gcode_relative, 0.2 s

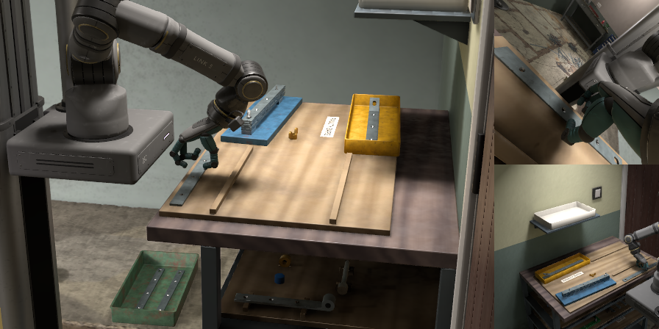R 298 -86 28, -1 0 -100, -100 -2 1, 19, tips 13 17 90, 14 61 91, 5 36 62. Base. Camera 714 -1591 622, -19 92 -35, 98 20 0

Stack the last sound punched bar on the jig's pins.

G91 G1 X1.2 Y0.2 Z-9.9 A0.0 B0.0 C0.0 S19.2
